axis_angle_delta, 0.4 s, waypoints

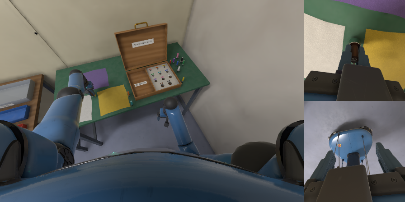R 377 -99 93, 0 0 -100, 0 -100 0, 94. L 616 507 56, 0 0 -100, 36 -93 0, 17. Base. Head 0 60. Camera 98 1 834, 50 0 -87, 0 -100 0

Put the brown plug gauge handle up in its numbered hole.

right position: 0.0 -0.1 3.9; rotation: 0.41 -0.91 0.05 0.1
left position: -0.2 -0.1 4.2; rotation: 0.51 -0.86 0.11 0.2; gripper: 0.0
base: 0.0 0.0 0.0
